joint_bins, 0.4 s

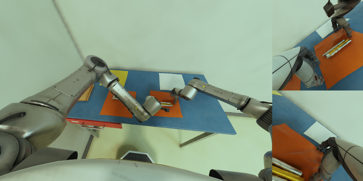R joints 44 59 -60 99 -145 57 -117, 619 -267 148, 0 0 -100, 100 -5 0, 90, tips 10 0 134, 25 105 135, 6 108 135, -12 102 131. L joints 79 20 -110 118 31 -86 132, 485 -67 182, -1 0 -100, -100 -1 1, 41, tips 14 -22 134, 25 -80 136, 7 -80 136, -11 -80 132. Torso joints 850. Base. Head 6 50. Camera 132 6 796, 64 7 -77, 11 -99 0

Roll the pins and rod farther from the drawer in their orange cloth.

129 127 128 124 129 126 126 244 127 124 128 128 131 128 128 130 127 128 132 128 128 128 128 128 128 128 128 102 128 128 128 128 128 128 128 128 128 128 128 128 128 128 128 128 128 128
